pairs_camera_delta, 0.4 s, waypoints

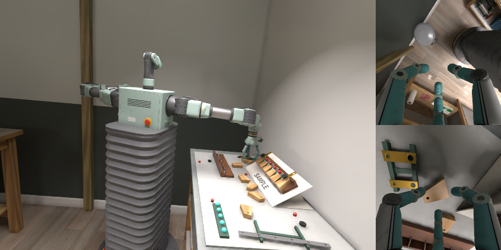R 437 224 1452, -9 97 21, -6 21 -98, 59, tips 0 -38 146, 33 19 147, -32 19 147. L -506 -48 1667, -9 97 21, 94 15 -31, 44, tips 0 30 147, 25 -15 146, -26 -15 147. Base. Camera 547, 9 -97 -21

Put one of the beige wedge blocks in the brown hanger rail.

R: position x=-2 y=+32 z=+8 rotation rx=-0.1 ry=-0.1 rz=+0.4 grip=-9 thumb thumb_x=+0 thumb_y=+4 thumb_z=+0 index index_x=-4 index_y=-2 index_z=+0 middle middle_x=+4 middle_y=-2 middle_z=+0 | L: position x=+0 y=+0 z=+1 grip=+1 thumb thumb_x=+0 thumb_y=+0 thumb_z=-1 index index_x=+0 index_y=+0 index_z=+0 middle middle_x=+0 middle_y=+0 middle_z=+0 | base forward=+0 left=+0 turn_left=+0.0
